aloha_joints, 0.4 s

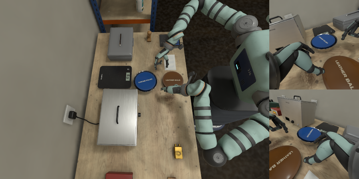R joints 76 70 -66 116 -118 41 -121, 515 -89 71, -12 59 -80, 97 23 2, 39, tips 12 4 104, 12 74 105, 6 37 62. L joints 70 51 -53 129 71 -101 140, 483 50 71, 12 -48 -87, -97 -23 -1, 41, tips 13 -3 104, 13 -76 105, 5 -37 62. Torso joints 209. Camera 635 378 832, 5 -38 -92, -100 -2 -5
[1.217, 0.897, -0.930, 2.258, 1.235, -1.756, 2.450, 0.50, 0.013, -0.003, 0.104, 0.013, -0.076, 0.105, 0.005, -0.037, 0.062, 1.328, 1.227, -1.157, 2.022, -2.058, 0.717, -2.109, 0.48, 0.012, 0.004, 0.104, 0.012, 0.074, 0.105, 0.006, 0.037, 0.062, 0.209]

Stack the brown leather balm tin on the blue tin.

[1.046, 0.951, -0.921, 2.454, 1.060, -1.665, 2.484, 0.50, 0.013, -0.003, 0.105, 0.013, -0.076, 0.105, 0.005, -0.037, 0.062, 1.101, 1.329, -1.066, 2.252, -2.308, 0.627, -1.781, 0.48, 0.012, 0.004, 0.104, 0.012, 0.074, 0.105, 0.006, 0.037, 0.062, 0.209]
